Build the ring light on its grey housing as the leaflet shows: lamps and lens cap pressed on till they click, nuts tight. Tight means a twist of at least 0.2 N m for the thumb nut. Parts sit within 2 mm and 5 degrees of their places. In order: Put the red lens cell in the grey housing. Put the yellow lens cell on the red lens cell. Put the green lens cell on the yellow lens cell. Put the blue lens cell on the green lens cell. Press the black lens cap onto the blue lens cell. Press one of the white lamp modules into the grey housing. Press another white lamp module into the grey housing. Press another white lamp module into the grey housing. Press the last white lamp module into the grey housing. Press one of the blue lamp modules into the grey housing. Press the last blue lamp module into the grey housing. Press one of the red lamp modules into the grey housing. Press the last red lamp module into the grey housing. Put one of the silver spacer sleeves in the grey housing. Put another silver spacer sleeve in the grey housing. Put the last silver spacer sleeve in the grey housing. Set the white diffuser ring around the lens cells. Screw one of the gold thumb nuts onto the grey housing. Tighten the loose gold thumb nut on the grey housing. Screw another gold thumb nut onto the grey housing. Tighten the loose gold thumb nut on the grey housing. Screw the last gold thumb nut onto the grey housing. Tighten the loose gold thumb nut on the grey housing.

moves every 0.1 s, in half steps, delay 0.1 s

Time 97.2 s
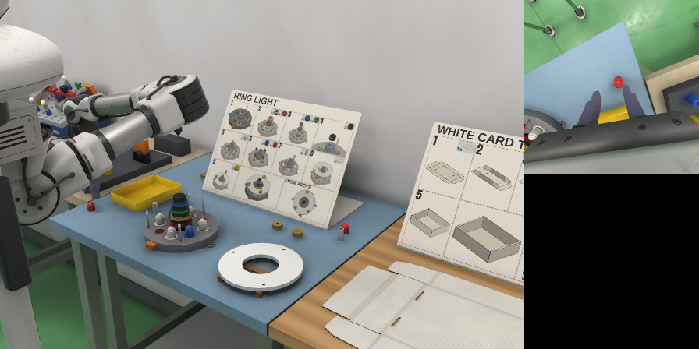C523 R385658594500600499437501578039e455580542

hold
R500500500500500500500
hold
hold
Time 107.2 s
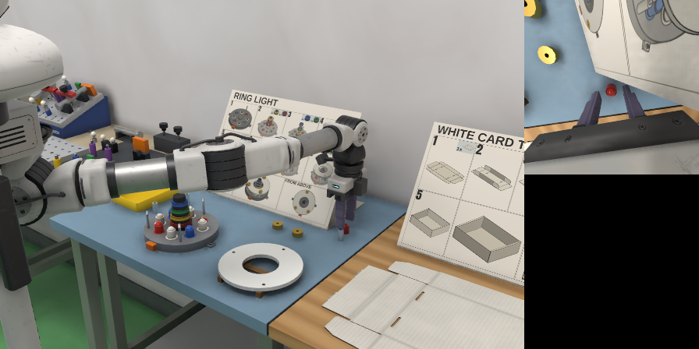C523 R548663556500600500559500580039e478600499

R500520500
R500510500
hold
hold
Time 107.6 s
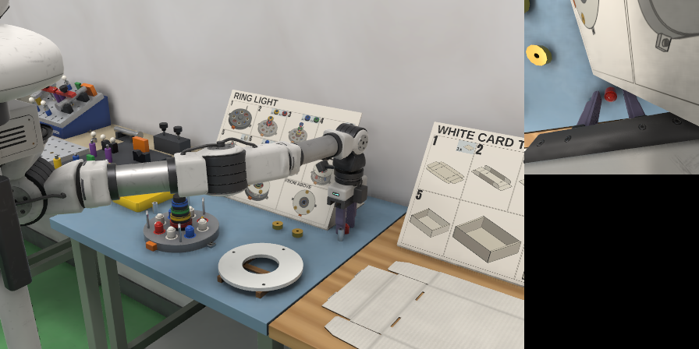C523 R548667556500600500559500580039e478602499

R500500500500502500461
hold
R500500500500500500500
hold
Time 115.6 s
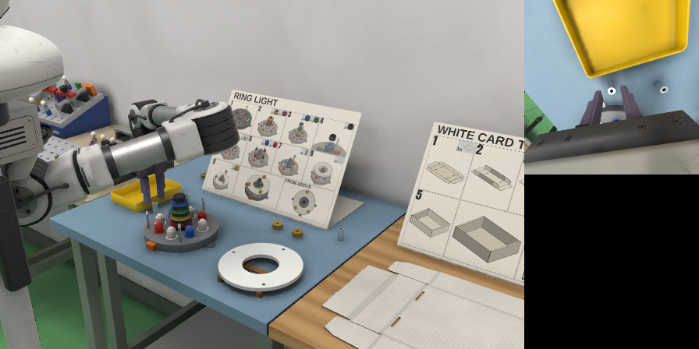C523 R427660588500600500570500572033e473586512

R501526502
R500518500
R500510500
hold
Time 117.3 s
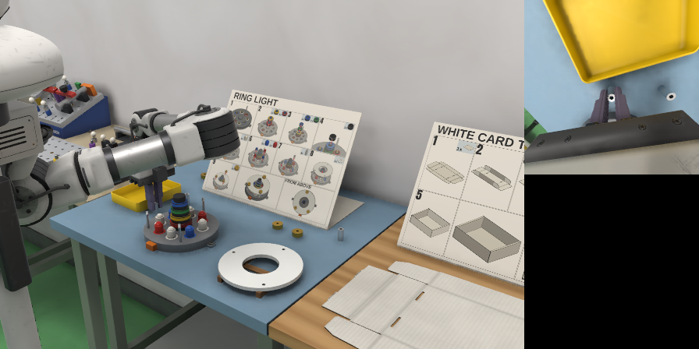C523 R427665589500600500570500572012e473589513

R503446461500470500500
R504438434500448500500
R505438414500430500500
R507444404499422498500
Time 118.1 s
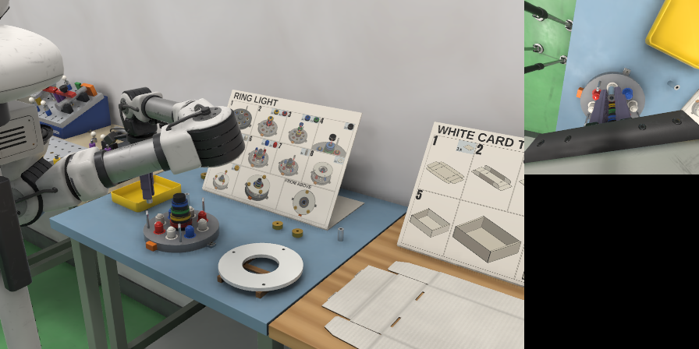C523 R429645562500600501502499600012e476582485

R500512482
hold
R502500499500500500500
R500500500
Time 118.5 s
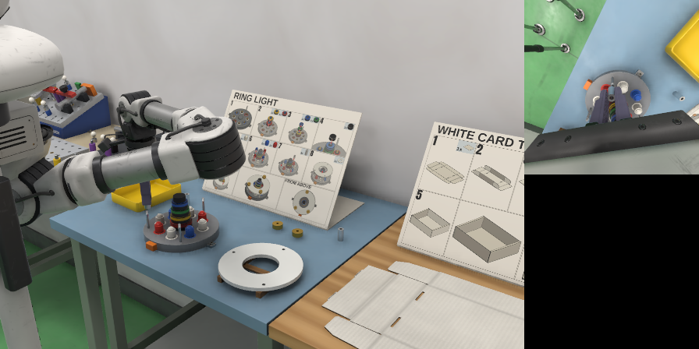C523 R429646556500600500486500599012e477584480

hold
R497504503
R493508504
R494516502
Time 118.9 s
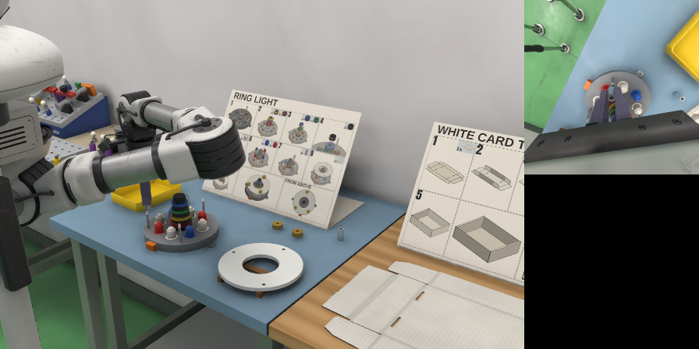C523 R429646556500600500486500599012e477584480

R498524501
R500534500
R500542500
R498546501
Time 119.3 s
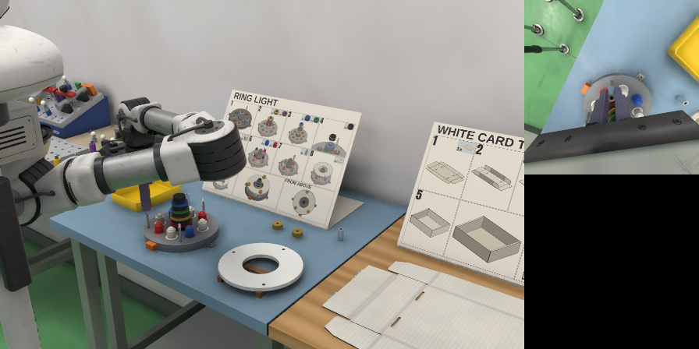C523 R428651557500600500486500599012e477586481

R500542500e505526506
R500528500
R500516500
hold
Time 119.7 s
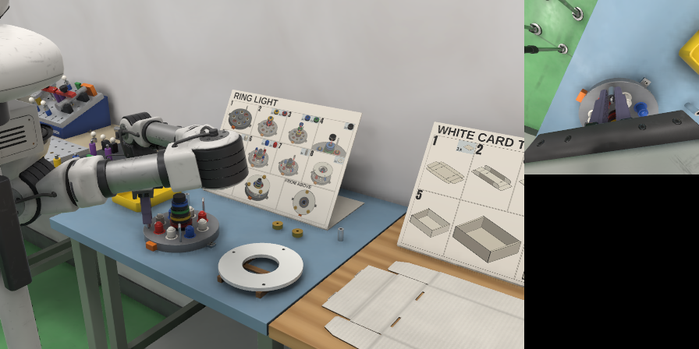C523 R428659557500600500486500599012e478591482

hold
hold
R500500500500500500510
hold
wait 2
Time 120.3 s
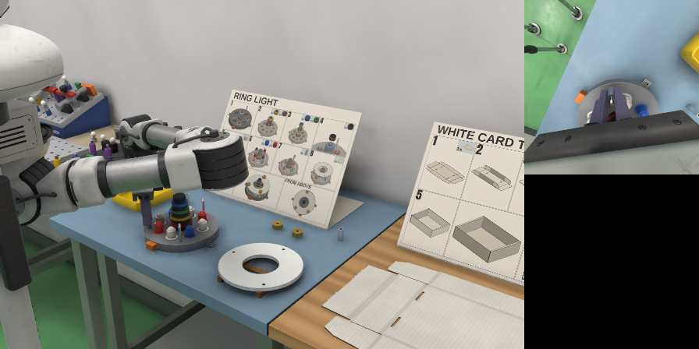C523 R428660557500600500486500599012e478591483

hold
hold
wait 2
R500480500
R500458500500498500510
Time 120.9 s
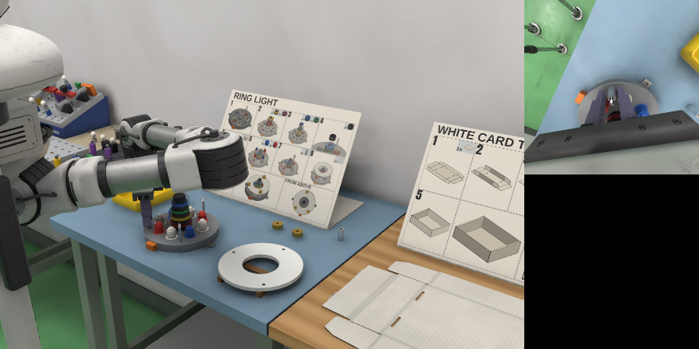C523 R428660557500600500486500599022e478591483

R504428505
R509414516500494500500
R520434548500484500500
R533470582500472500500
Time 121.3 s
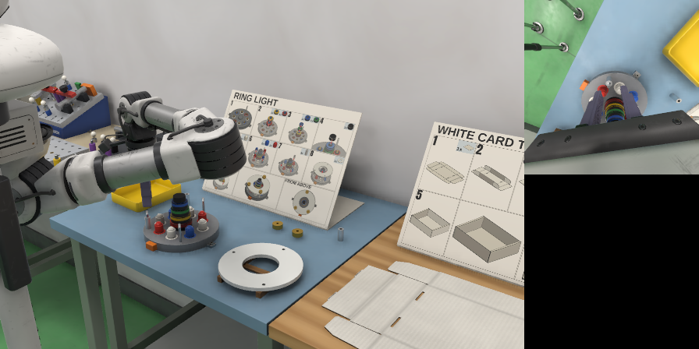C523 R429645559500600501482499598032e477585482

R541506600498466501500
R542526604500466500500
R540536602500466500500
R542538601502466499500
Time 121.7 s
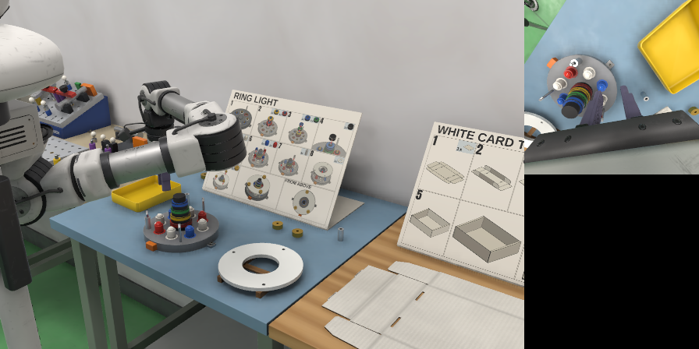C523 R438646579499600500460500592032e477587496

R541542597502468499500
R537546589502470499500
R525546566502478499500
R514542538502488499500
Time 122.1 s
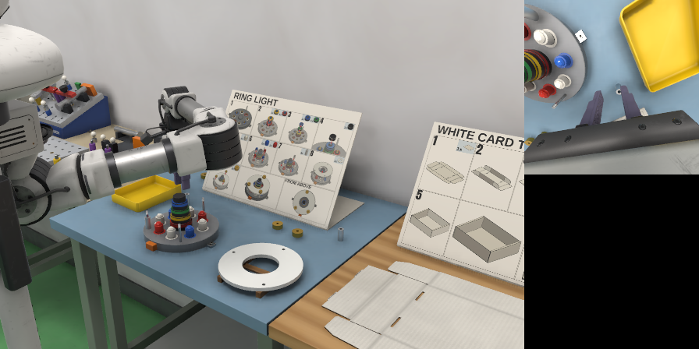C523 R446655598500600500441500581032e475593511

R507526515502494499500
hold
hold
hold
R500512503
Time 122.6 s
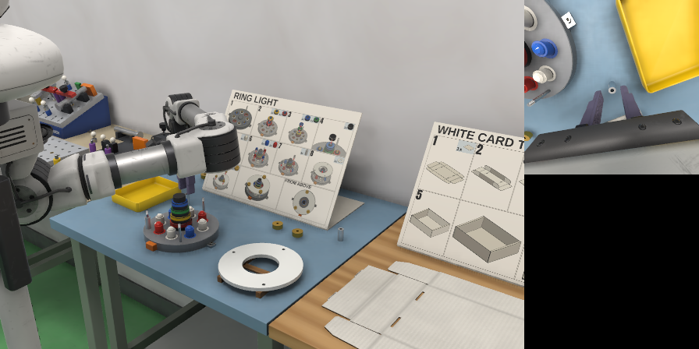C523 R447659601500600500438500578032e474596515

R500524503
R500530503
R500528500
R500520500
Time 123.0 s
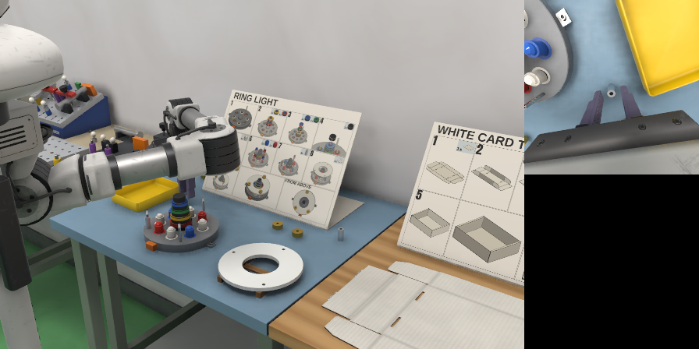C523 R447663602500600500438500578032e474598516

R500510500
R500504500
R500502500
R500500500500500500468
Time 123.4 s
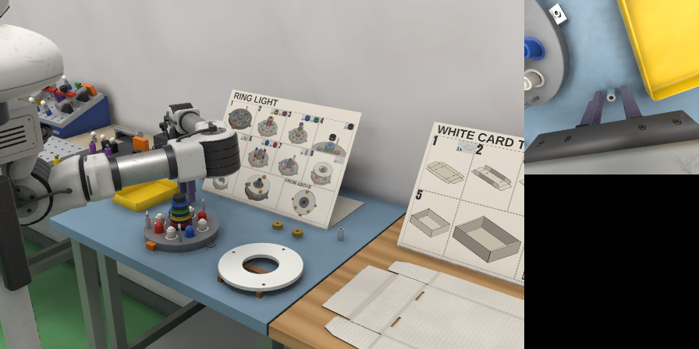C523 R447666602500600500438500578032e474600516

hold
R500500500
hold
hold
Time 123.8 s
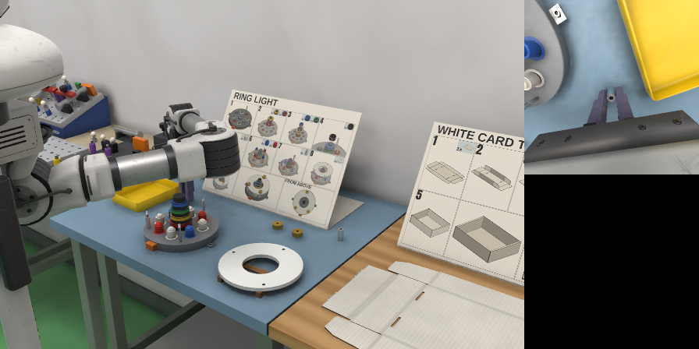C523 R447666602500600500438500578013e474600516

hold
hold
hold
R502486496
R507468489500498500500
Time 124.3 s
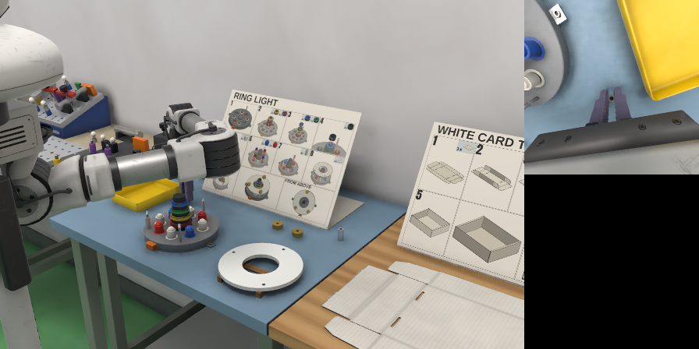C523 R447666602500600500438500578012e474600516

R517448470500492500500
R525436447500484500500
R534436429500480500500
R539440422498478501500
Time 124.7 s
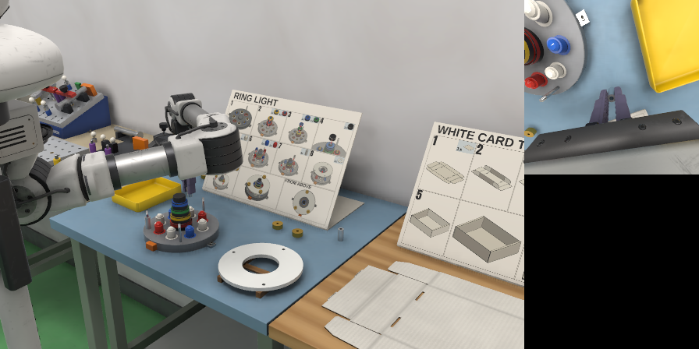C523 R450656596500600501434500575012e476595509

R539450419497478500500
R537460423499480498500
R529482441500484500500
R518502463498490501500
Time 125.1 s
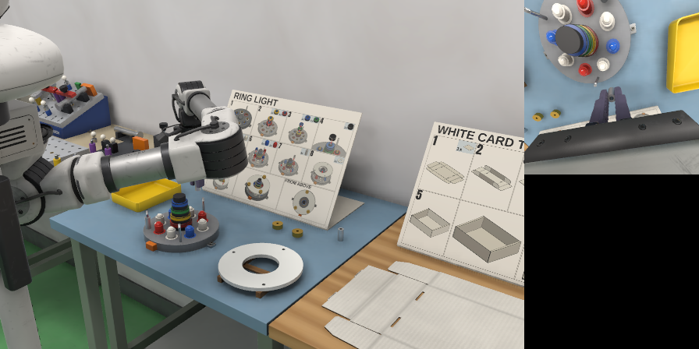C523 R458645579500600500423500564012e478590491

R508510482498494501500
hold
hold
hold
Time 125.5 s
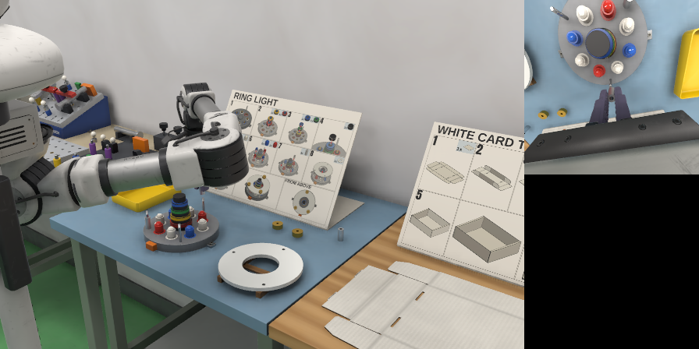C523 R460646574500600500420500560012e478591486

R500500500496500501500
R500500500494500502500
R498500501494500505500
R497502500494500505500
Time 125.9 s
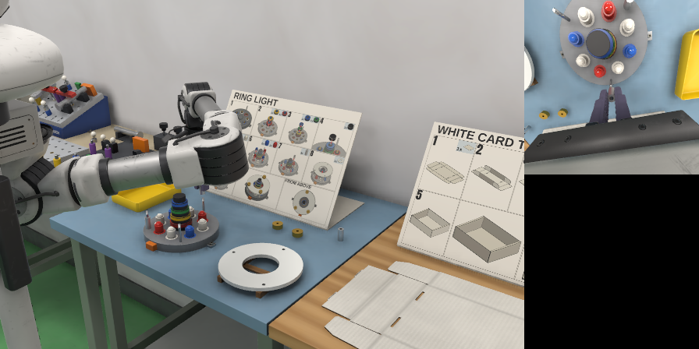C523 R460646574498600497420500560012e478590487

hold
hold
hold
R503502497
R505508496
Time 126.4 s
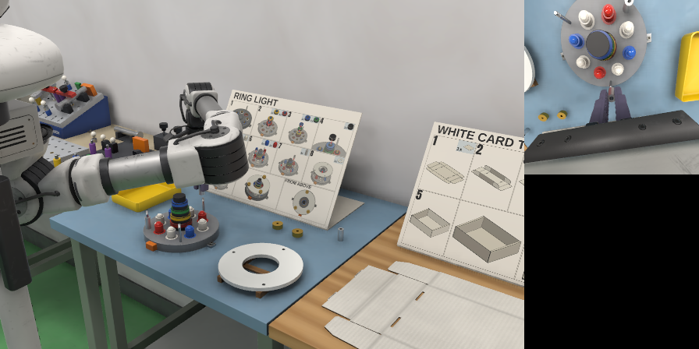C523 R460646574497600495420500560012e478591488

R503516495
R502524499
R500534500
R500544500
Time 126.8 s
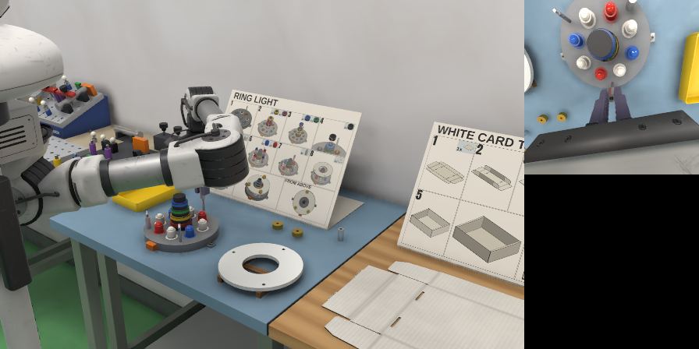C523 R460649574497600495420500560012e478592488

R500546500
R500544500e503530500
R500530500
R500518500
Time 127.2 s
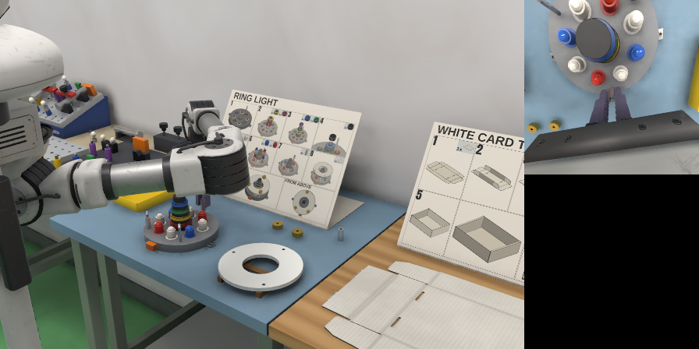C523 R460658574497600495420500560012e479597488

hold
hold
hold
R500500500500500500510
hold
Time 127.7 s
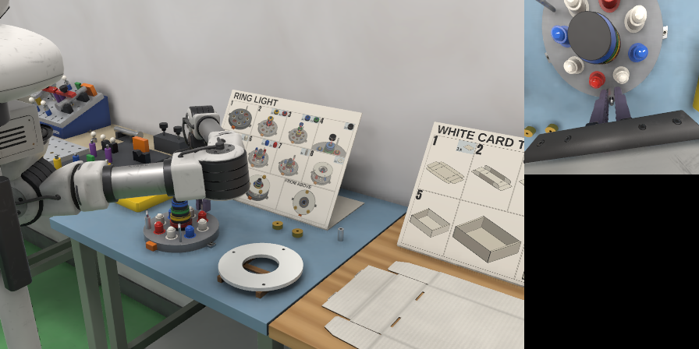C523 R460660574497600495420500560012e479599488

hold
hold
hold
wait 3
R500480500500500500510
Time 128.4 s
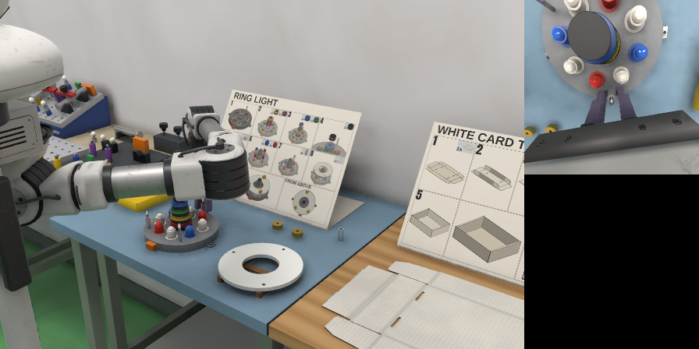C523 R460660574497600495420500560022e479599488

R502456499
R507424496500502500500
R519410492500506500500
R552426484500514500500
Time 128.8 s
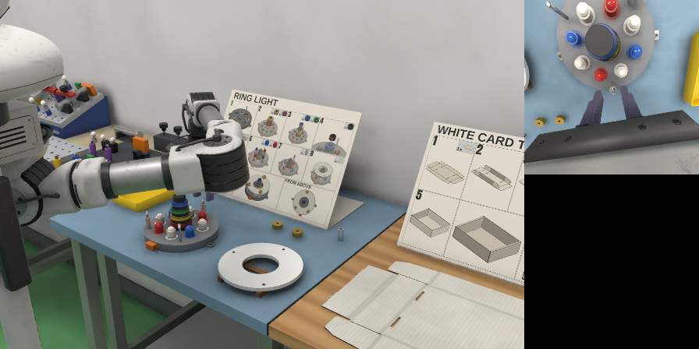C523 R461649573497600495420500560032e479594487

R583460474500522500500
R605492468502528499500
R610512466502530499500
R610520466502530499500
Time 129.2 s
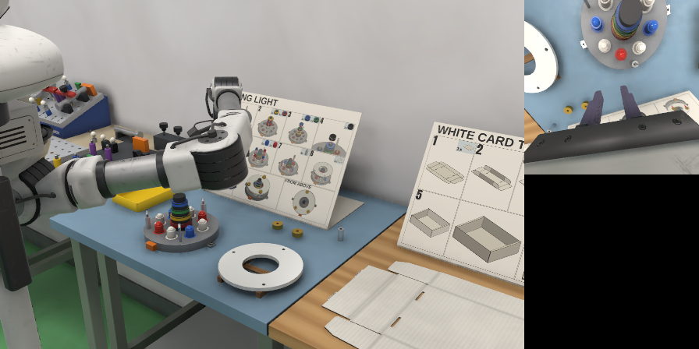C523 R479642568496600497431500573032e478590481

R610520466502530499500
R610520466500530497500
R610520466500530497500
R610522466502530496500
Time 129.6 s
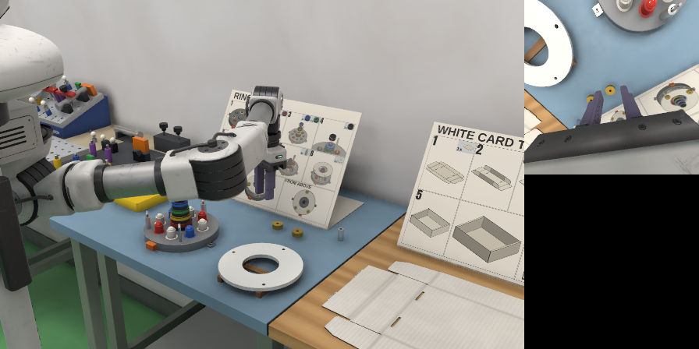C523 R502646560497600498449500586032e478592475

R610522466502530496500
R610520466502530496500
R609522467500530497500
R607528469500528497500
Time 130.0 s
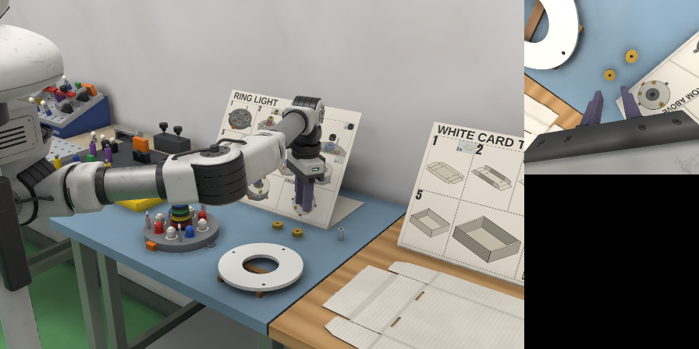C523 R525650552498600500468500595032e478595476

R599532471500526497500
R571536479500520497500
R541534489500512497500
R519522497
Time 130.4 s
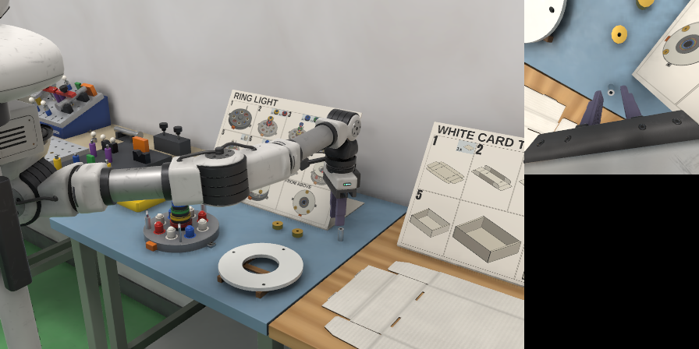C523 R542657546499600500485500599032e479599482

R506510500
hold
hold
R501510502
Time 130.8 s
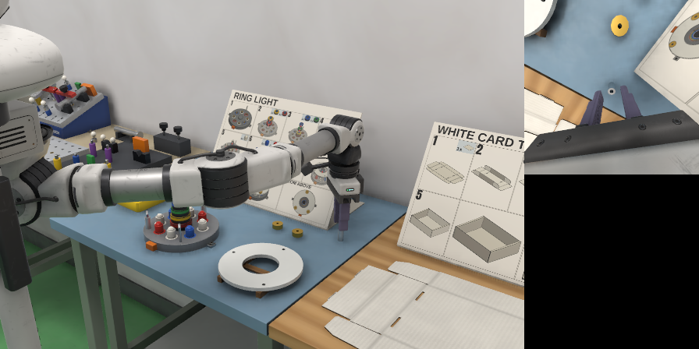C523 R544659546500600500485500599032e479600483

R501520502
R500528500
R500526500
R500520500
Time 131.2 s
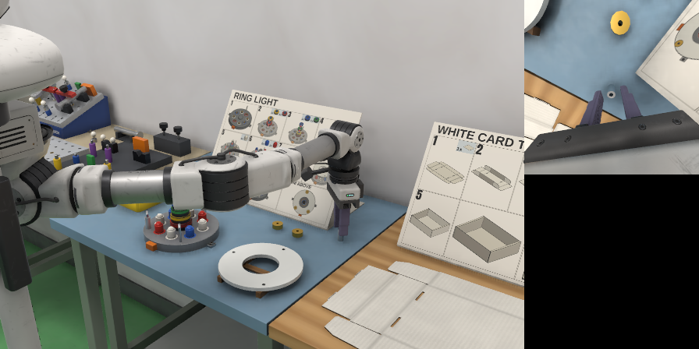C523 R544663546500600500485500599032e479602484

hold
R500504500
R500500500500500500468
hold
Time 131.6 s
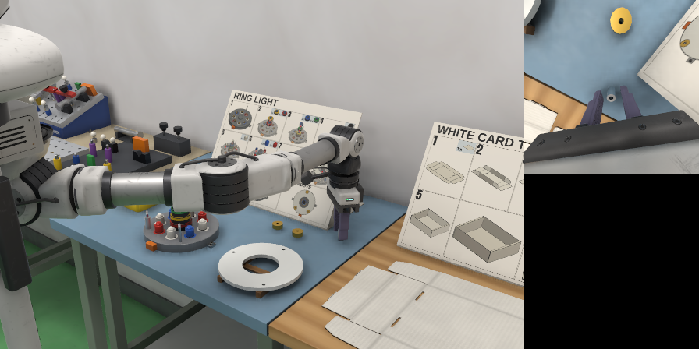C523 R544665546500600500485500599032e479603484

hold
hold
hold
hold
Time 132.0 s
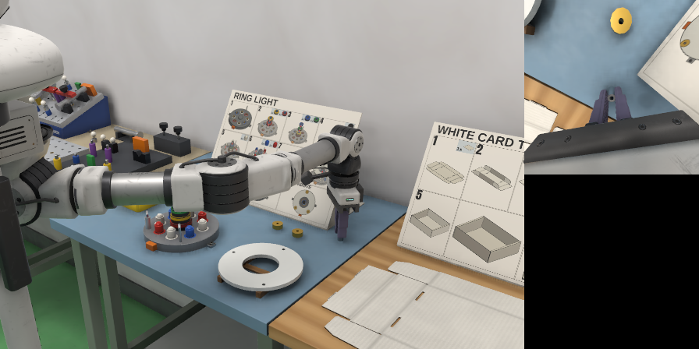C523 R544665546500600500485500599013e479603484

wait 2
R494484500
R483468499500498500500
R454458495500492500500
R421460491500488500500
R402466490500484500500
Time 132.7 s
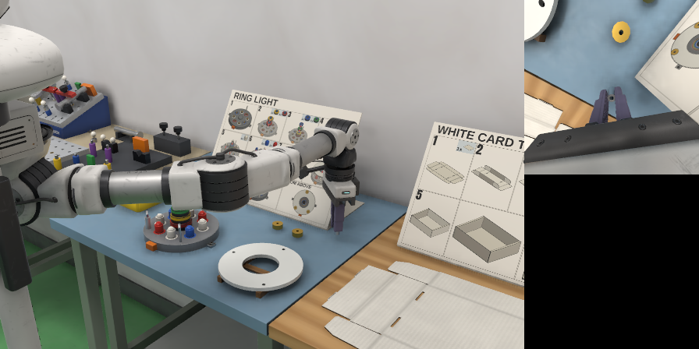C523 R540660546500600500483500599013e479600479

R393472489500482500500
R390478489500482503500
R387478488500482503500
R389480490500482503500
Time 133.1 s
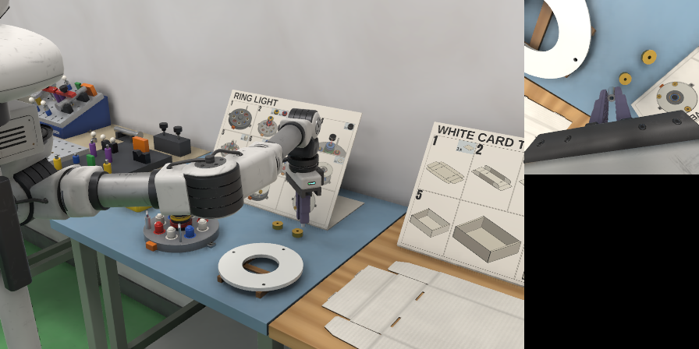C523 R518654544501600500471500596013e476596464

R390478489500482500500
R390480489500482500500
R389480490498482501500
R389480490500482503500
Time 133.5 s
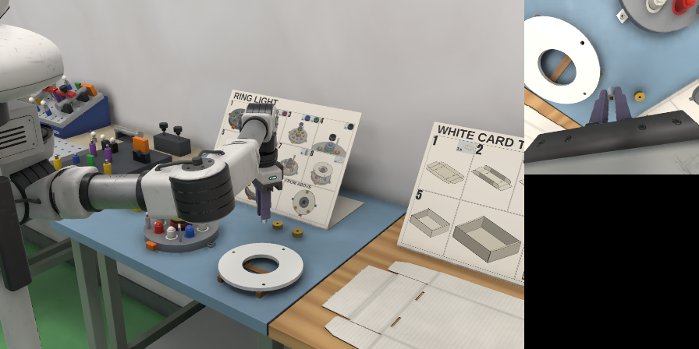C523 R496649542501600500459500591013e473593455

R392480490500482503500
R390480489498482501500
R390480491500482500500
R392486490500484500500
